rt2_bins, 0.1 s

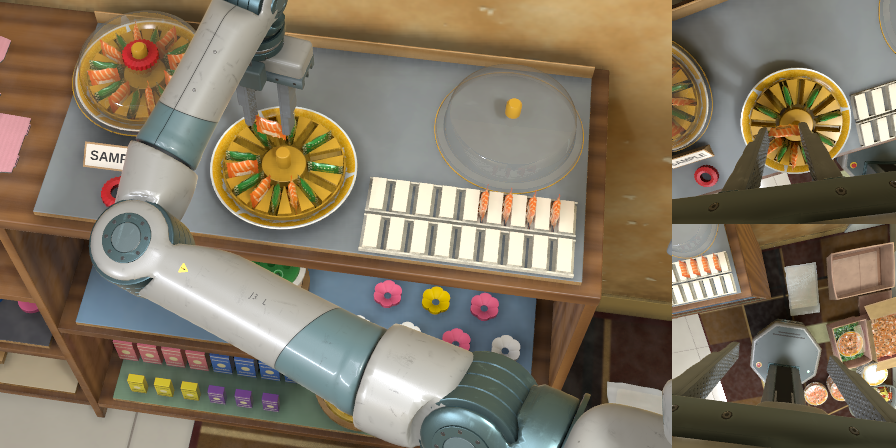R 356 65 1145, 0 0 -100, 0 -100 0, 128. L 408 700 950, 0 -1 -100, 17 -99 2, 44. Base. Camera -352 167 2213, 44 25 -86, 47 -88 -1

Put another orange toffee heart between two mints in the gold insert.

0 128 128 128 128 128 128 0 127 132 127 128 128 121 172 128 128 128
